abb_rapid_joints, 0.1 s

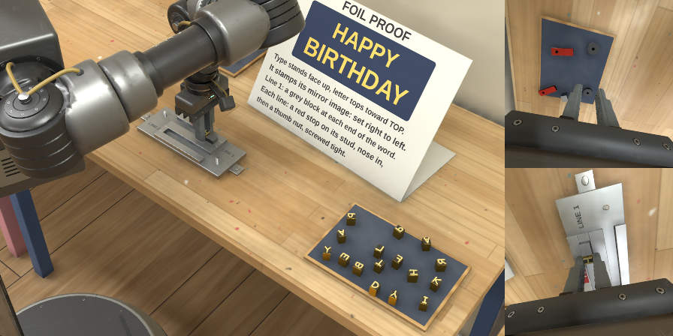R joints 99 -6 -119 105 -59 1 85, 413 7 33, 0 1 -100, -91 -41 -1, 15. L joints 109 31 -123 93 -66 15 -95, 562 281 123, 0 0 -100, -91 -41 0, 23. Torso joints 767. Base. Camera -10 -1035 1055, 32 63 -71, 89 -45 1
T_ROB_R: MoveAbsJ [99.0,-5.6,-118.6,104.8,-59.0,1.2,84.6], vmax, fine, tool0;
T_ROB_R: g_MoveTo 14.9;
T_ROB_L: MoveAbsJ [109.4,30.5,-123.3,93.5,-66.1,15.4,-94.8], vmax, fine, tool0;
T_ROB_L: g_MoveTo 22.9;
Set_torso [767.4];
Set_base [0.0,0.0,0.0];

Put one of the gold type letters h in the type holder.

T_ROB_R: MoveAbsJ [99.1,-5.6,-118.7,104.7,-59.2,1.7,84.4], vmax, fine, tool0;
T_ROB_R: g_MoveTo 29.9;
T_ROB_L: MoveAbsJ [109.4,30.5,-123.3,93.4,-66.1,15.4,-94.8], vmax, fine, tool0;
